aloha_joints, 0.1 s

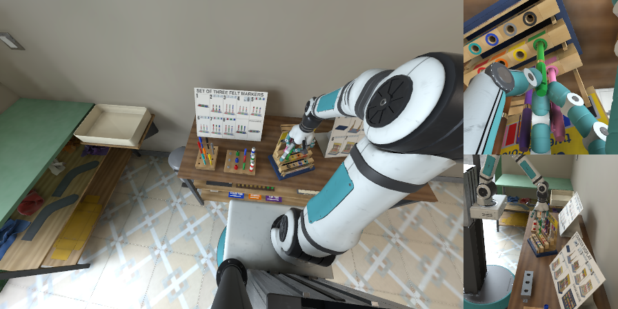R joints 9 10 127 1 43 -42, 463 -64 200, 1 1 -100, 85 53 1, 9, tips 0 -12 146, 90 -29 145, 7 10 147, -7 10 146, -89 -29 145. Torso joints 693. Base. Camera 9 194 844, 51 5 -86, 10 -99 0
[0.165, 0.180, 2.210, 0.013, 0.747, -0.731, 0.05, 0.000, -0.012, 0.146, 0.090, -0.029, 0.145, 0.007, 0.010, 0.147, -0.007, 0.010, 0.146, -0.089, -0.029, 0.145, 0.693, 0.000, 0.000, 0.000]

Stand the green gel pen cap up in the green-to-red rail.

[0.165, 0.180, 2.210, 0.013, 0.746, -0.731, 0.08, 0.000, -0.015, 0.146, 0.089, -0.029, 0.145, 0.009, 0.013, 0.147, -0.009, 0.012, 0.147, -0.089, -0.029, 0.145, 0.693, 0.000, 0.000, 0.000]
